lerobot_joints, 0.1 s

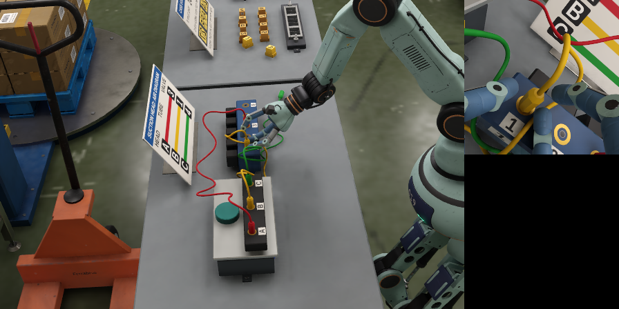R joints 40 28 126 126 47 -68, 488 -246 98, 84 2 -54, 4 -100 2, 28, tips 0 -33 147, 16 10 146, -12 8 146. Torso joints 271. Base. Camera 751 1121 1266, -11 -74 -66, -97 21 -7
{"j1.pos": 39.5, "j2.pos": 27.6, "j3.pos": 126.0, "j4.pos": 125.8, "j5.pos": 47.2, "j6.pos": -68.3, "grip.pos": 20, "thumb_x.pos": 0.0, "thumb_y.pos": -32.9, "thumb_z.pos": 146.8, "index_x.pos": 16.4, "index_y.pos": 9.9, "index_z.pos": 146.3, "middle_x.pos": -11.7, "middle_y.pos": 8.1, "middle_z.pos": 146.4, "t1.pos": 271.2, "forward.pos": 0.0, "left.pos": 0.0, "turn_left.pos": 0.0}

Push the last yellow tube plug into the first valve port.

{"j1.pos": 39.9, "j2.pos": 27.0, "j3.pos": 126.6, "j4.pos": 125.3, "j5.pos": 47.3, "j6.pos": -68.1, "grip.pos": 20, "thumb_x.pos": 0.0, "thumb_y.pos": -31.8, "thumb_z.pos": 146.4, "index_x.pos": 16.2, "index_y.pos": 9.6, "index_z.pos": 146.4, "middle_x.pos": -13.0, "middle_y.pos": 8.2, "middle_z.pos": 147.0, "t1.pos": 271.2, "forward.pos": 0.0, "left.pos": 0.1, "turn_left.pos": 0.0}
